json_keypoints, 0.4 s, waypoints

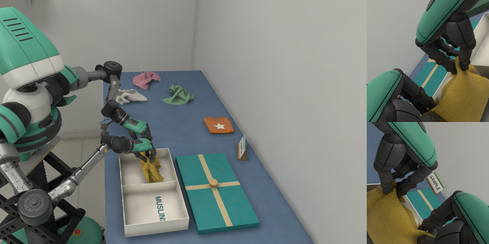R 505 70 136, 28 21 -94, 55 77 33, 1, tips 16 38 125, 22 53 127, 4 54 125, -13 47 121, -28 49 109. L 465 154 136, 33 7 -94, -94 14 -32, 2, tips 16 -37 124, 22 -54 127, 3 -54 126, -12 -43 119, -27 -49 109. Base. Camera 818 -976 990, -14 84 -52, 98 20 7
{"right": {"points": [471.5, 45.1, 248.6, 498.8, 61.9, 132.4, 510.4, 78.0, 139.4], "thumb": [15.7, 37.8, 124.7], "index": [21.7, 53.4, 126.6], "middle": [3.9, 54.2, 125.4], "ring": [-12.8, 47.5, 121.2], "little": [-27.8, 49.1, 108.7]}, "left": {"points": [425.8, 145.5, 248.6, 454.7, 155.4, 132.0, 475.3, 152.3, 139.0], "thumb": [16.0, -37.1, 124.5], "index": [21.9, -53.8, 126.7], "middle": [3.3, -54.5, 125.7], "ring": [-11.9, -42.5, 119.5], "little": [-27.2, -49.2, 108.7]}, "base": [0.0, 0.0, 0.000]}

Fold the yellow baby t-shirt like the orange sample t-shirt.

{"right": {"points": [490.2, 53.2, 283.9, 517.8, 70.2, 168.0, 528.8, 85.6, 174.6], "thumb": [21.1, 79.9, 100.4], "index": [18.4, 25.3, 112.9], "middle": [4.8, 42.6, 119.2], "ring": [-12.8, 47.2, 121.1]}, "left": {"points": [444.3, 153.8, 283.5, 474.1, 163.6, 167.2, 492.8, 160.8, 173.5], "thumb": [21.0, -78.4, 100.8], "index": [18.4, -26.1, 112.9], "middle": [4.8, -42.2, 119.3], "ring": [-11.8, -42.1, 118.6], "little": [-27.0, -50.0, 108.7]}, "base": [0.0, -0.1, 0.000]}
